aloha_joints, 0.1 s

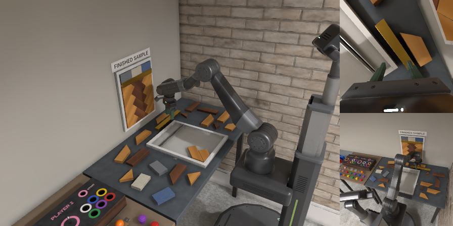R joints 6 55 57 -2 65 -64, 700 -137 73, 5 -3 -100, 86 -51 6, 60. Torso joints 407. Base. Camera -152 1126 946, 49 -72 -49, -84 -54 -5
[0.101, 0.954, 1.003, -0.031, 1.129, -1.122, 0.54, 0.407, 0.000, 0.000, 0.000]

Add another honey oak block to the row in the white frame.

[0.146, 1.070, 0.787, -0.010, 1.206, -1.478, 0.54, 0.407, 0.000, 0.000, 0.001]
